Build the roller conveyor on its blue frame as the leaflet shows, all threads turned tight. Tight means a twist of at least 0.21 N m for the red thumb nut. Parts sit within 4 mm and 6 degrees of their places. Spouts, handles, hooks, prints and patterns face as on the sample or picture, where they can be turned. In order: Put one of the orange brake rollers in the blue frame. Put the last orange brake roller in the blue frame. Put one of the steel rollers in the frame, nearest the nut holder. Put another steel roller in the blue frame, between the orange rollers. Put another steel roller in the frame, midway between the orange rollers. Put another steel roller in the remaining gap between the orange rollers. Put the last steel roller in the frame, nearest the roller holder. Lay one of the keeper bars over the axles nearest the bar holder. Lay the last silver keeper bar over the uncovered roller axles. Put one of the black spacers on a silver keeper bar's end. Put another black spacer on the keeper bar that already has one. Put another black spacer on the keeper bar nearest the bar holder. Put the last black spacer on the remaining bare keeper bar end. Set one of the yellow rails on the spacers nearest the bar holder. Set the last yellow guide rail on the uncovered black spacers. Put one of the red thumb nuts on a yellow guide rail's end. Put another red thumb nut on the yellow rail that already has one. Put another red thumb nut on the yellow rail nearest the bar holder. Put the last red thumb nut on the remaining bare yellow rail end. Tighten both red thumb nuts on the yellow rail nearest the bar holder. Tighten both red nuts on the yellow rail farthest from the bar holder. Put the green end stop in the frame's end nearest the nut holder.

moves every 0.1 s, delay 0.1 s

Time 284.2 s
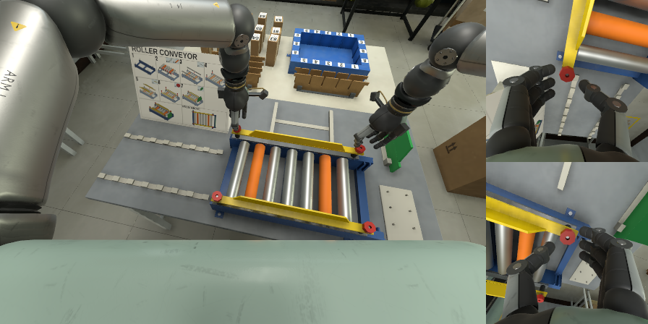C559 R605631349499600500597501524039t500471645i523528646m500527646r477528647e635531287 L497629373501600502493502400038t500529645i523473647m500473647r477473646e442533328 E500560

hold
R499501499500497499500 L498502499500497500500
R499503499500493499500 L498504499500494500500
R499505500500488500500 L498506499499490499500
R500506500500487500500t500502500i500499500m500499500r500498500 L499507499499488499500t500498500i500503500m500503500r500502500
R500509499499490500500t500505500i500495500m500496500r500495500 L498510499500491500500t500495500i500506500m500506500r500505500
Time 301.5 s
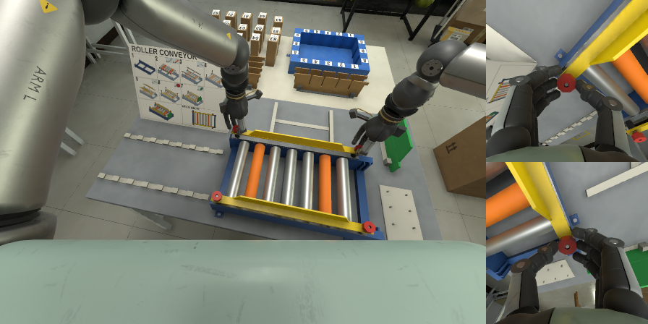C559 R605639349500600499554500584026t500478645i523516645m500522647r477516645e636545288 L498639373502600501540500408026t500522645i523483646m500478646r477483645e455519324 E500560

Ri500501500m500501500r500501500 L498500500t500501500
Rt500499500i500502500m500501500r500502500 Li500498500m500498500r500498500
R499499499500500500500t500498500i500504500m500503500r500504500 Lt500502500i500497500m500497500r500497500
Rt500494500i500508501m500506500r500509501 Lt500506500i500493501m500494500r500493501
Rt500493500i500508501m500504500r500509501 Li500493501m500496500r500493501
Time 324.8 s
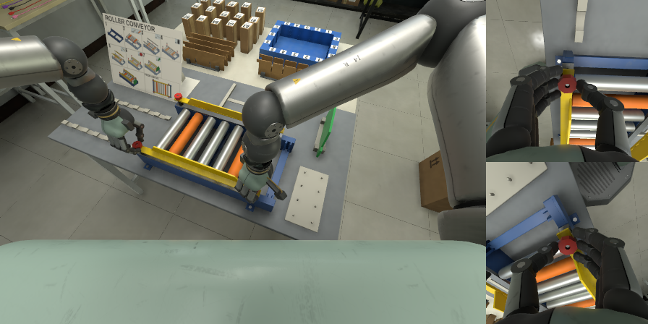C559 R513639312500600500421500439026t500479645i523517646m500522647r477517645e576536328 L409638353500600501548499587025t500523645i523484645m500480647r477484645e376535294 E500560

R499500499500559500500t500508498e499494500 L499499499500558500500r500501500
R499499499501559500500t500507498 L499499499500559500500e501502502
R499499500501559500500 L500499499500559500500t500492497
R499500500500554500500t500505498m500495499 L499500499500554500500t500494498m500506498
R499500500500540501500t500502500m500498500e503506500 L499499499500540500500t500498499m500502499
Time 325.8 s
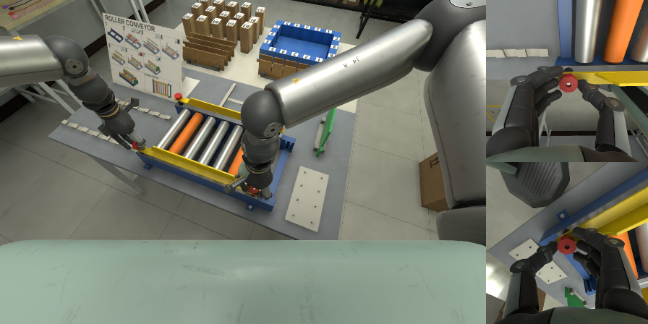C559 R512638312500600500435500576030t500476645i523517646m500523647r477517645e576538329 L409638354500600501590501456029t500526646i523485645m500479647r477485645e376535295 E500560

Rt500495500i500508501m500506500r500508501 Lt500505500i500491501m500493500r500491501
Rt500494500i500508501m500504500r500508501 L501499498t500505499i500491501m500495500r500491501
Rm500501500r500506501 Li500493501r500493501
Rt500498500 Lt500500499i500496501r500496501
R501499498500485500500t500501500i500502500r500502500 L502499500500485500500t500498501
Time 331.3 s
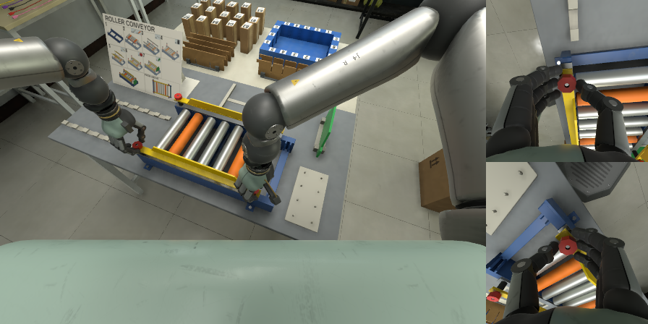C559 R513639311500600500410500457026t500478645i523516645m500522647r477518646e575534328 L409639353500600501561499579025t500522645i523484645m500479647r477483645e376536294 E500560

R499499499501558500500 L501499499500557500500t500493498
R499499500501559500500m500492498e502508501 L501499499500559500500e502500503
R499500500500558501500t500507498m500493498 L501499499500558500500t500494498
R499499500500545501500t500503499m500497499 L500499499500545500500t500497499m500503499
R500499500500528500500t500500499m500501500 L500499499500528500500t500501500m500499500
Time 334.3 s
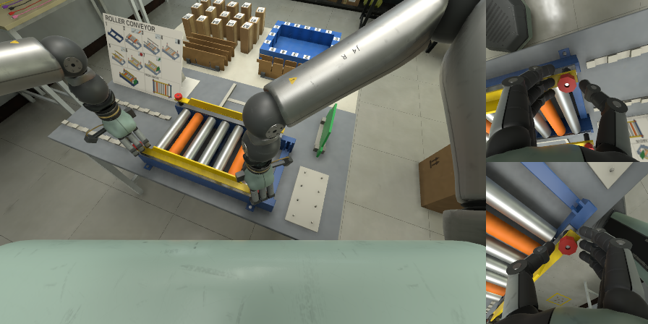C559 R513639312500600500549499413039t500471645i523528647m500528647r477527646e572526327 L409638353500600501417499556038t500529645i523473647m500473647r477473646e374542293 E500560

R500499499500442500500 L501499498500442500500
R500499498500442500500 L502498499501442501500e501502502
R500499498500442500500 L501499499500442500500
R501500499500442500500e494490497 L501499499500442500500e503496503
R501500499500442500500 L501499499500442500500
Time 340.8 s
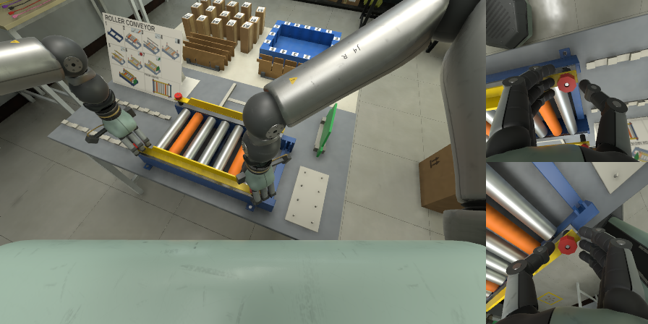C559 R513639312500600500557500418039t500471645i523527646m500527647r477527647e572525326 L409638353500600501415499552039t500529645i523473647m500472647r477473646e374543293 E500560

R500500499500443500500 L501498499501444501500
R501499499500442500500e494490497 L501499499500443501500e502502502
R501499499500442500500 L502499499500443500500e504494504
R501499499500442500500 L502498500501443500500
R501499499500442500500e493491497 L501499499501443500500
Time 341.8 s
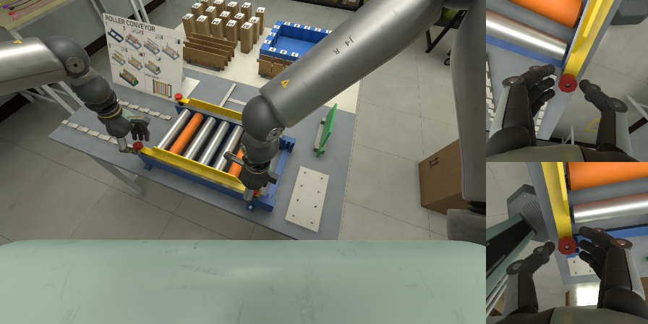C559 R512639312501600500535500594039t500471645i523527646m500527647r477527647e564515323 L410639354500600501502501400039t500529645i523473647m500472647r477473646e375543294 E500560

R501499498500475500500t500508500i500493500m500491500r500492500 L501498499500475500500t500491500i500508500m500508500r500507501
R501499499500489500500t500510500i500490500m500489500r500490500 L501499499500488500500t500489500i500510500m500511500r500510500
R501500500500497501500t500511500i500489500m500490500r500489500e498498500 Lt500489500i500511500m500511500r500511500
Rt500505498i500499499m500497498r500499499e499498500 Lt500500499i500505500m500500499r500506500
R501500499500500500500t500513494i500498498m500493497r500498498 Li500504500m500500499r500505500
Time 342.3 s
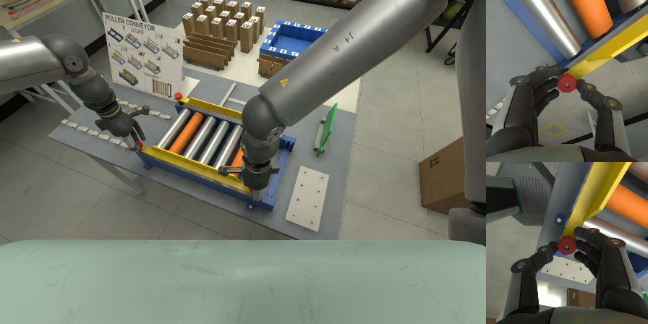C559 R512639312500600500491500600026t500478646i523518646m500521648r477517647e563512322 L410638354500600501545501411025t500522646i523483647m500479648r477482647e375542294 E500560

Rt500520490i500496497m500488495r500495497 Lt500489496i500502498m500507497r500502498
R501500500500502500500 L501499500500502500500t500481493i500506497m500512497r500506497
R501499501501519500500t500520492i500494499m500484495r500493498 L501499499500518501500t500474490i500509496m500515496r500509496
R501499502501540500500m500483495r500496499 L501499500501540501500m500516495
R501499502500552500500 L500499501500552500500m500518494
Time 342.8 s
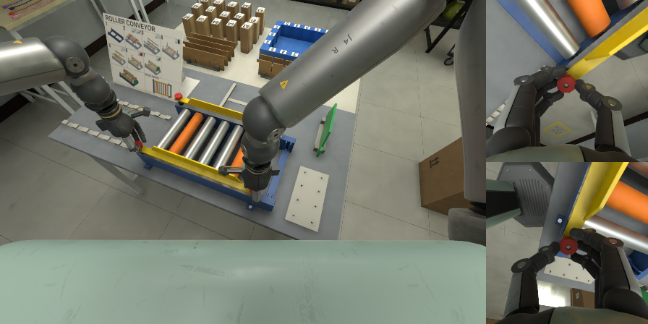C559 R512639311500600500501500600024t500481644i523512643m500522647r477511644e562513322 L410639353500600501535501406024t500520645i523491644m500478647r477490644e375542294 E500560

R501499503500555500500m500481494 L500498501500555500500m500519494r500501500
R502499502500556500500e508509504 L501498501500556500500t500479491r500499500e502493502
R502499502501556500500 L501499501500555500500t500480491i500499500
R503499502501556500500 L501499501500555500500
R503499501500556500500e508509503 L502498501500556500500t500481492e504493503
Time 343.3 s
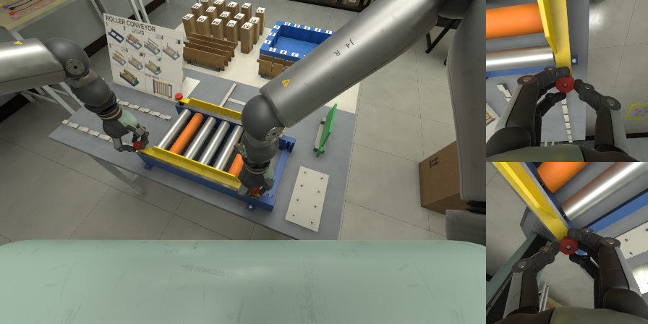C559 R512639312500600500585500553024t500481644i523510643m500523647r477509643e567519325 L410639353500600501440501420023t500518645i523495643m500477647r477493643e375541294 E500560

R503499501500556500500 L502498501499556500500
R503499500501556500500 L502499500499555500500
R503499500501556500500e507509502 L502498500500555500500e503493504
R503499499500555500500 L503498499500556500500
R503499498500555501500 L503499499500555500500
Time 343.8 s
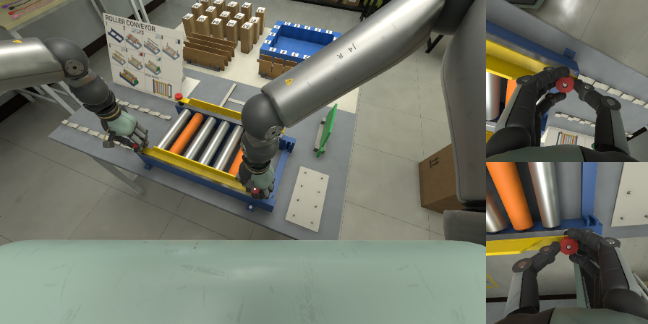C559 R513639312501600500588499453024t500481644i523510643m500523647r477510643e570523326 L409639353500600501401500511023t500518645i523494643m500477647r477493643e376537294 E500560

R503499498501556501500e506508502 L503499499500556500500
R502499498501555500500 L502498498500556500500e502499502
R502499497500554500500 L502499498500555500500
R501499497500546500500 L502499497500556500500e501503502
R501499497500534500500 L502499497500555500500
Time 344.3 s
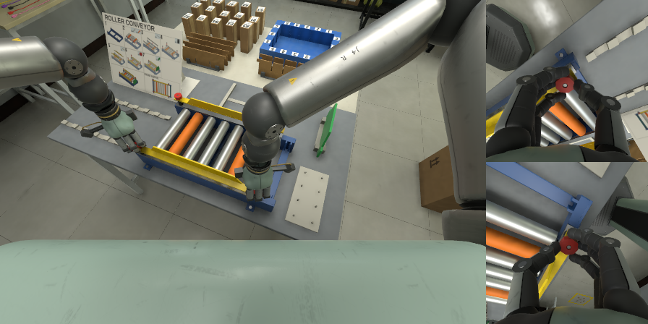C559 R513639312500600500505500400024t500482644i523510643m500523647r477509643e573528327 L409639353500600501457499590023t500518645i523494643m500477647r477493643e377535294 E500560

R500499497501527500500 L501499497500546500500
R500499497501526500500 L501498497500535501500
R500499497500526501500e502503500 L500499497500528501500
R500499497500527501500 L500499497500527500500e500503501
R499499497500527500500 L500499496500526500500e498508500
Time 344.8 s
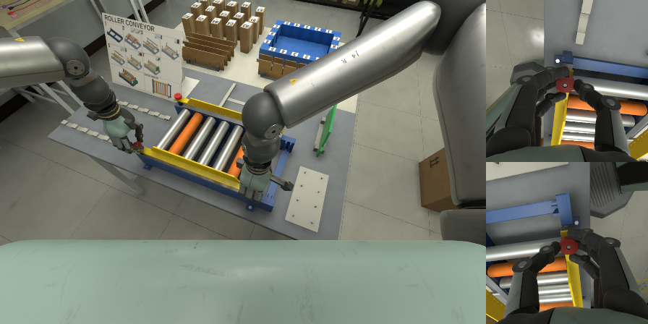C559 R513639312500600500451500413024t500482644i523510643m500523647r477509643e574531327 L409639354500600501533499594023t500518645i523494643m500477648r477493643e377535294 E500560

R499499498500526500500 L499499497500526500500
R499499498501526500500 L499499497500526500500m500520493r500498501
R499499498501526500500 L499499497500526500500
R498499498500520500500 L499499497500521500500
R498499498500514500500 L498499497500515500500
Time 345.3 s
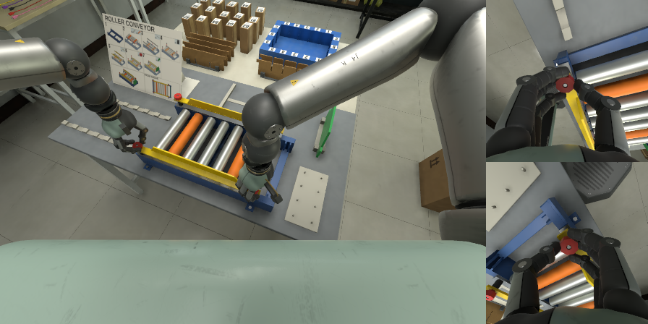C559 R513640311501600500416500446024t500482644i523510643m500523647r477509643e574533328 L409639354500600501572499569024t500518645i523494643m500477647r477493643e376536294 E500560

R498499498501511500500 L498499497500511500500
R498499498501510501500t500517493 L498499497500509500500
R498499498500509501500 L498499497500509500500
R498499498500509500500 L498499497500510501500
R498499498500509500500 L498499497500510501500
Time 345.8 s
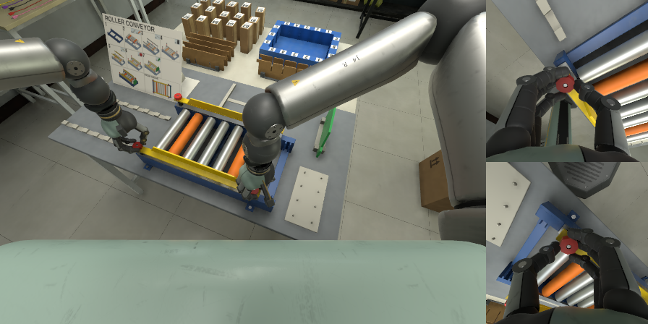C559 R513640311500600500406500465024t500481644i523510643m500523647r477509643e575535328 L409639354500600501585499553024t500519645i523494643m500477647r477493643e376536294 E500560

R498499498500509500500 L498499497500510500500
R498499498501510500500 L498499498500510500500
R500499499500498500500 L500499499500499500500
hold
hold
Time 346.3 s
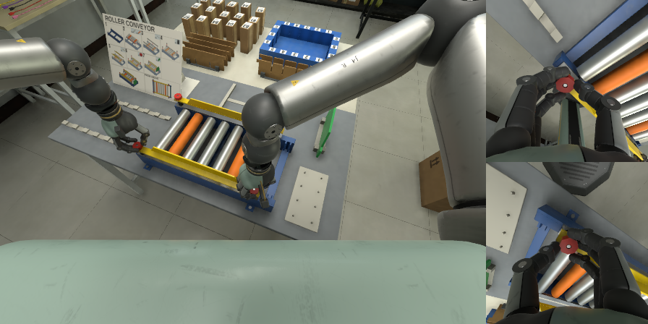C559 R513640312500600500404500474025t500481644i523510643m500523647r477509643e575535328 L410639354500600501590500544024t500518645i523494643m500477647r477493643e376536295 E500560

Rt500519493i500498500m500478493r500498500
hold
Rt500514495m500483495 L499499498500502500500
Rt500505499i500500499m500494499r500501500 L499499498500511500500
Rt500499500i500501500m500499500r500502500 L500499498500522500500
Ri500502500m500500499 L500499499500527500500e500503501
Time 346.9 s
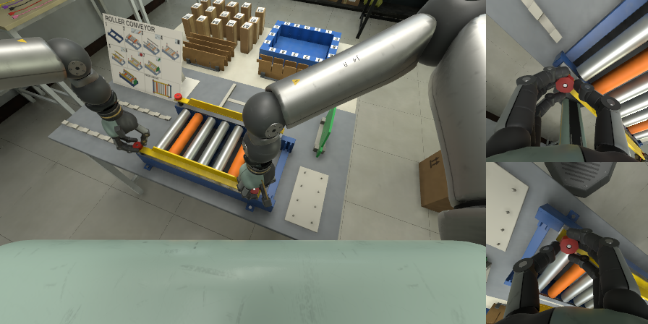C559 R513640312500600499404500472026t500481645i523509643m500524648r477508643e576535328 L410639354500600501593500536024t500518645i523494643m500477647r477492644e376536295 E500560

Rt500499499i500503500m500501499r500502500 L499499499500526500500
Rr500502500 L499499499500520500500t500482493m500522493
Rt500498499i500504500m500503500r500504500 L501499499500497500500
Rt500493500i500510502m500505500r500511502
Rt500490500i500513503m500505500r500514503
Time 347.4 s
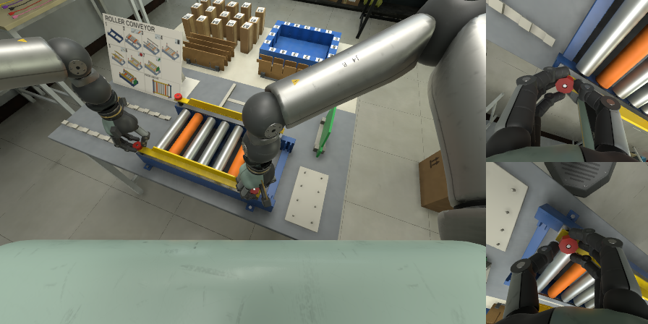C559 R513640312500600499404500472031t500478644i523513643m500527647r477512643e576535328 L410639354500600501599500517024t500518645i523494643m500476648r477491644e377537295 E500560

Rt500493500i500511502m500502499r500512502
Rt500497500i500507501m500499499r500508501
Ri500504501m500498500r500504501 Lt500486495m500517495r500501500
R501494499m500498500 L500500498t500495498m500507498
R501488499 Lt500501500m500500501r500499500
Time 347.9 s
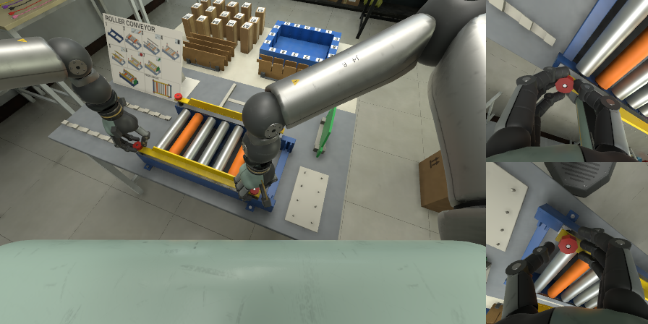C559 R513639312501600499404500472041t500471645i523526646m500529647r477526646e576535328 L410639354500600501599500517025t500518645i523494643m500476648r477491644e377537295 E500560

R503484501i500501500r500501500 Li500499500m500499500
R507482504t500501500i500499500m500499500r500499500 Li500498500r500498500
R516483513500504500500t500504500i500495500m500495500r500495500 L501498499t500500499m500499499r500498500
R526486523500508500500t500508500m500492500 Lt500502499i500497500m500497499r500496500
R533490530500510500500t500504500i500495500m500495500r500495500 L501497499t500506499i500490501m500495499r500490501
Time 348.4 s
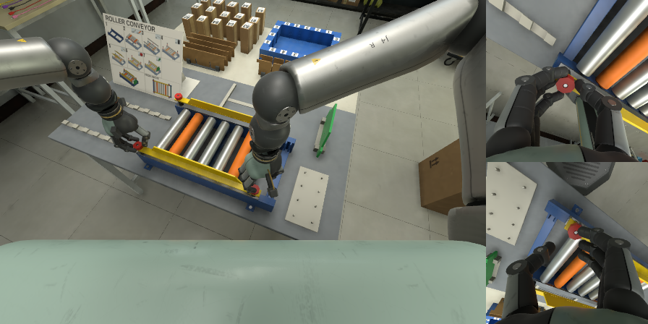C559 R518631316500600499403500476035t500473645i523524647m500525647r477524646e582530326 L410639354500600501599500517029t500521645i523493643m500474648r477489644e377537295 E500560

R537493532500510500500t500504500i500495500m500495500r500495500 L501496499t500510500i500484503m500493500r500486502
R537494533500509500500t500504500i500495500m500496500r500495500e533498486 L501493499t500508500i500485503m500497500r500488502
R537495534501508500500t500504500i500497500e528498486 L501488499t500504500i500489502m500500499
R537497533501507500500t500502500m500499500r500499500e526499486 L501481499t500501500i500494501m500502499r500496501
R538498534500507500500t500506498i500497499m500497499r500497499e521501488 L501476499m500503500
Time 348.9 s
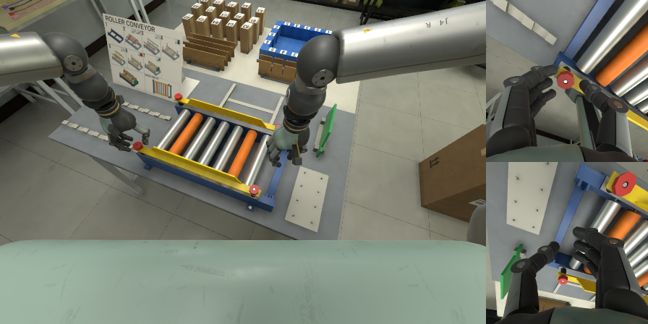C559 R537628335500600499400500493022t500479645i523518647m500518647r477518646e601528318 L410636354500600501599500516042t500530645i523475646m500469647r477474646e376536294 E500560

R537498534500508500500t500502500i500499500m500499500r500499500 L501480499500494500500i500498501
R536498533501510500500t500502500i500499500m500498500r500499500 L502487500500486500500m500502500
R536498534501510500500t500498501i500501500m500501500r500501500 L501489499500476500500
R537498534501509499500t500499501i500501500r500501500 L500489499500468500500
R537499532500508499500m500501500 L500489499501466500500
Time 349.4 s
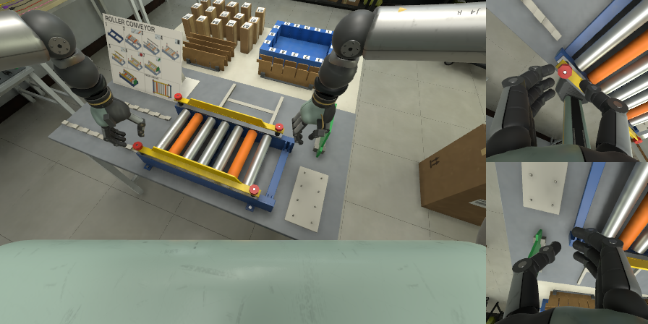C559 R557627354499600499400499510019t500481644i523517646m500517646r477517646e611530312 L410627354500600501591499543040t500530645i523472647m500472647r477473647e375533292 E500560

R536499533500508500500e500501500 L500490499501468500500e501497500
R536500533501508500500e498502502 L500491499500477500500
R537500534501508499500e494503505 L501493499500486500500
R536503533501509499500e491505508 L501496499500493500500
R534504533501510500500e488506510
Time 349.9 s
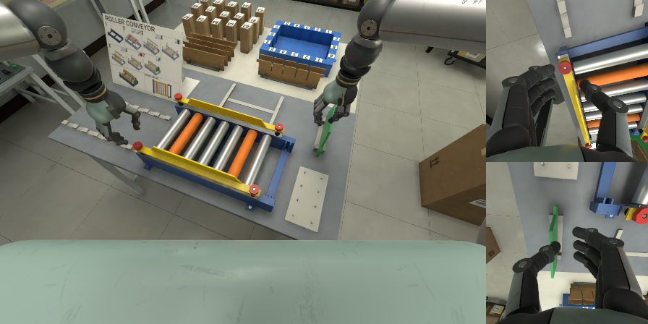C559 R577627373500600499403500525020t500480645i523517646m500518646r477517646e612531312 L410622354500600502563498577040t500530645i523472647m500472647r477473647e374532291 E500560

R531507529501509500500e487509511 L500499499
R526509523501507500500
R517510514
R507511505501502499500
R501507500
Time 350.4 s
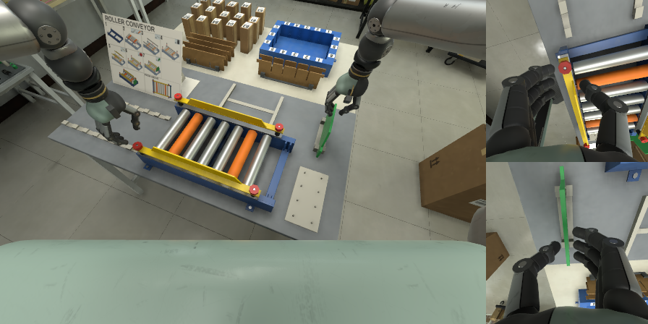C559 R591632386500600500407500537020t500480645i523517646m500518646r477517646e607535317 L410622354500600502563498578040t500530645i523472647m500472647r477473647e374532291 E500560

R500502499500500500500
hold
R500499498
hold
hold
hold
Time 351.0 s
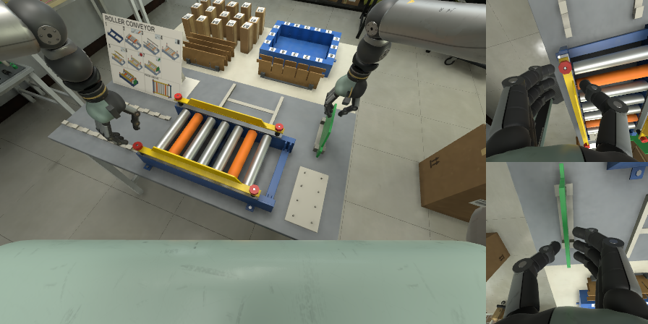C559 R591634386500600500407500538020t500480645i523517646m500518646r477517646e606537317 L410622354500600502563498578040t500530645i523472647m500472647r477473647e375532291 E500560

R500499498 L500499498
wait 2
R500499499
hold
R500501498
R500507498
R501512499
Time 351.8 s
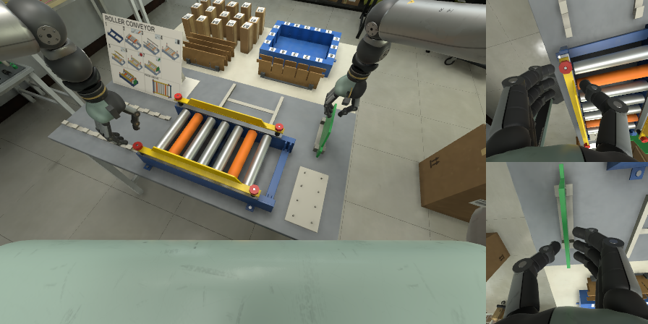C559 R591634386500600500407500538020t500480645i523517646m500518646r477517646e606537317 L410622353501600502563498578040t500530645i523472647m500472647r477473647e374532291 E500560

R501516499
R501517499t500504500i500497500m500498500r500498500
R500514499t500505500i500496500m500496500r500496500
R500509498t500505500i500496500m500496500
R500505498t500505500i500495500m500496500r500496500
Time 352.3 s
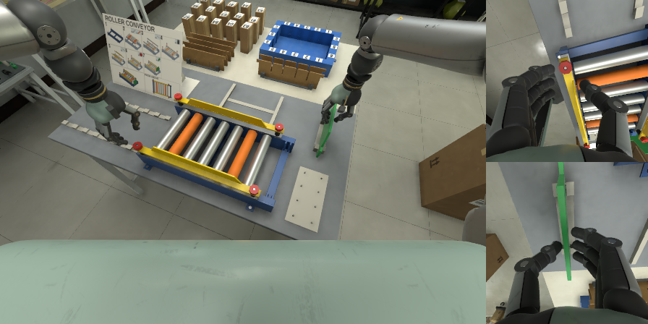C559 R591643386500600500407500538014t500484645i523515646m500515646r477515646e606541318 L410622353500600502563498578040t500530645i523472647m500472647r477473647e374532291 E500560

Rt500505500i500495500m500496500r500496500
Rt500505500i500495500m500496500r500496500
Rt500505500i500495500m500495500r500496500
Rt500500499i500501500m500495500r500496500
Rt500505498i500498499m500499499r500499499
R500498499t500514493i500493497m500495497r500495497
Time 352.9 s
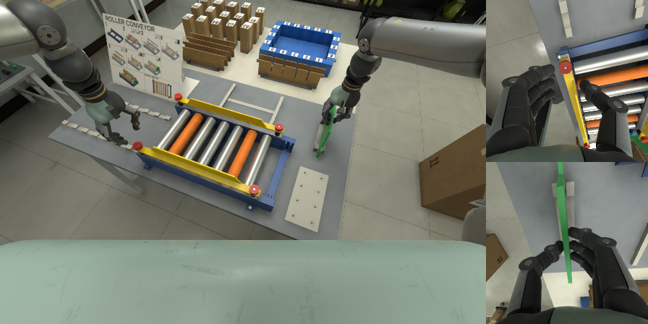C559 R591643386500600500407500538005t500487646i523510647m500510647r477511647e606542319 L410622354501600502563498578040t500530645i523472647m500472647r477473647e374532291 E500560

R500493499t500522489i500489496m500492496r500492496
R500486499t500522488i500488495m500489495r500489496
R500478498r500489496
R498475496
R494477492
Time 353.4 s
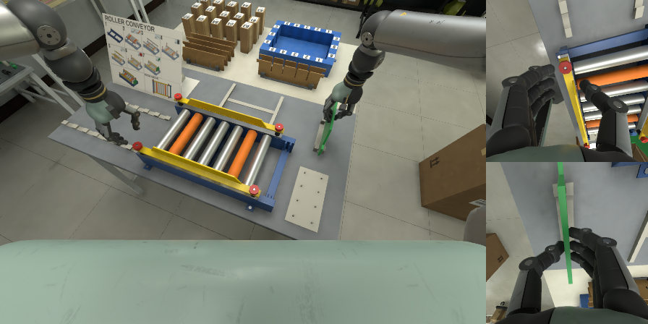C559 R591638386500600500407500538003t500490645i523510647m500510646r477510646e606539317 L410622353500600502563498578040t500530645i523472647m500472647r477473647e374532291 E500560

R487481486t500520489
R477482478e506486493
R470483472500500501500
R466485468501500501500
R465487467
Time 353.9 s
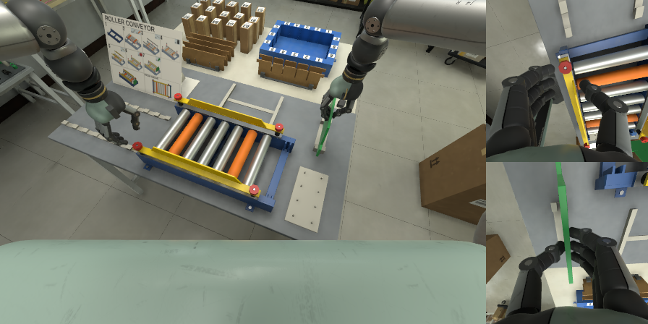C559 R581628377499600500407499538003t500490644i523510647m500510646r477510646e611532313 L410622353500600502563498578040t500530645i523472647m500472647r477473647e374532291 E500560

R464489467500500501500
R464489467e497486498
R464490467e493483500
R463491465500500501500e492489502
R464493465
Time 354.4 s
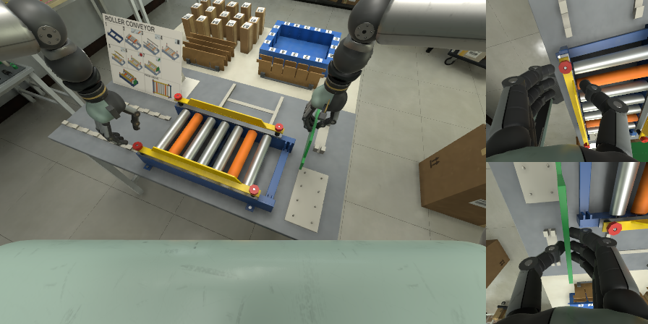C559 R561622359499600502407498538003t500490644i523510647m500510646r477510646e613527310 L410622354500600502563498578040t500530645i523472647m500472647r477473647e374532291 E500560

R464494466
R465496468500500502500
R469499470
R475503476
R483506483e490500507
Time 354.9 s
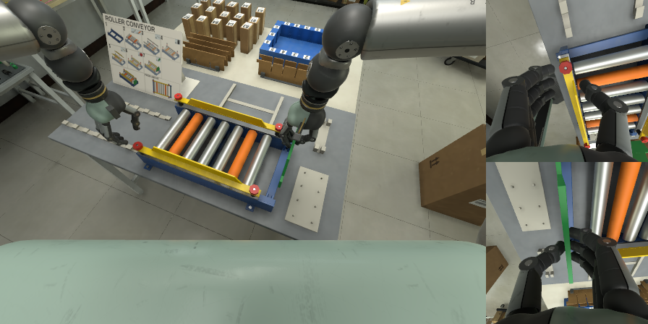C559 R542620342497600502407496538003t500490644i523510647m500510646r477510646e608525313 L410622354501600502563498578040t500530645i523472647m500472647r477473647e375532291 E500560

R492508491
R498506496
Rt500520490i500487494r500489495
R501500499
hold
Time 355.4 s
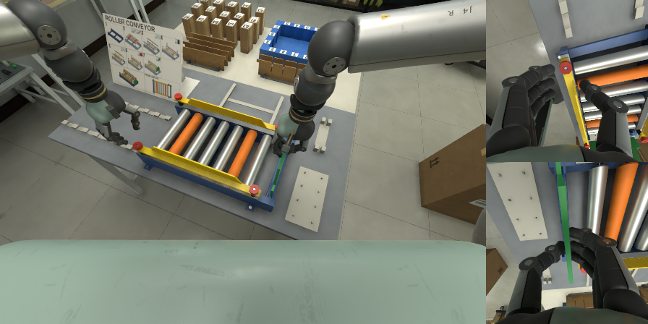C559 R537624337497600502407496538003t500490644i523510647m500510646r477510646e605526316 L410622354501600502563498578040t500530645i523472647m500472647r477473647e375532291 E500560

hold
hold
hold
R501499500
hold
hold
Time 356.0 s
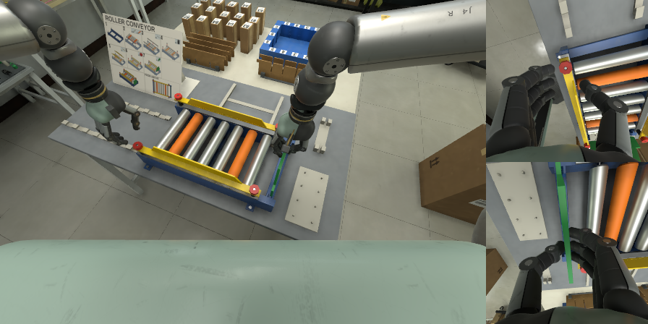C559 R537624338497600502407496538003t500490645i523510646m500510646r477510646e605526316 L410622354501600502563498578040t500530645i523472647m500472647r477473647e375532291 E500560

hold
R501499499500500501500
R502500498501500502500
R503501498501500502500
R503501499501501502500
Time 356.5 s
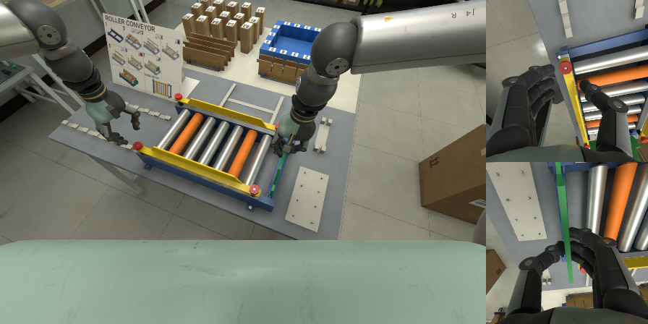C559 R537624337495600503408494538003t500490645i523510646m500510646r477510646e606527315 L410622354501600502563498578040t500530645i523472647m500472647r477473647e375532291 E500560

R502502499500501502500
R501503499
R500504499
R500505499
R501505498
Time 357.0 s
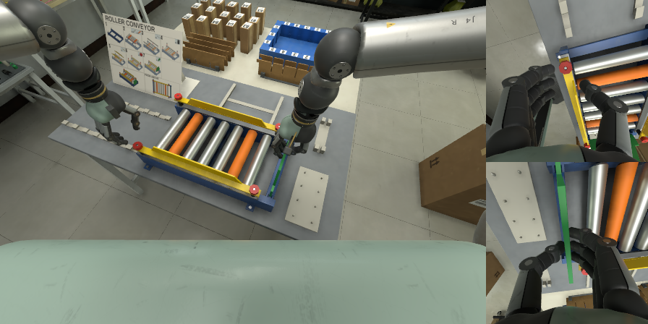C559 R537627338493600502408492539003t500490645i523510646m500510646r477510646e608529315 L410622354501600502563498578040t500530645i523472647m500472647r477473647e375532291 E500560

R501504499
R501504499
R501504499
R500504499
R500504499
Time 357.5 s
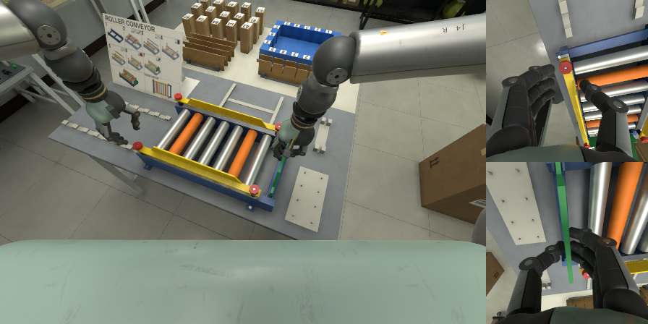C559 R537630338493600503408492538003t500490645i523510646m500510646r477510646e608530315 L410622354501600502563498578040t500530645i523472647m500472647r477473647e375532291 E500560

R501505499
R501505499
R501504498
R501504498
R501504499t500519490m500489495r500488494
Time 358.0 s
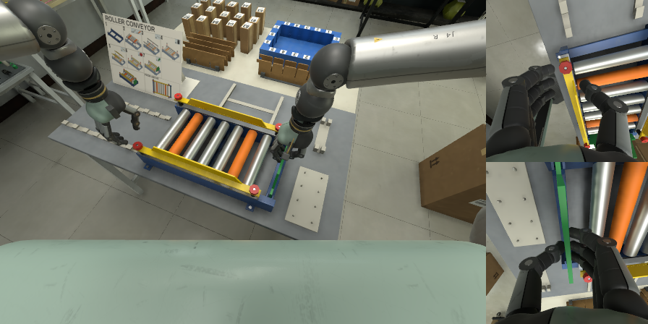C559 R537633337493600503408492538003t500490645i523510646m500510646r477510646e607532316 L410622354501600502563498578040t500530645i523472647m500472647r477473647e375532291 E500560

R501504499
R500505499
R500505499
R501504499
R501504499
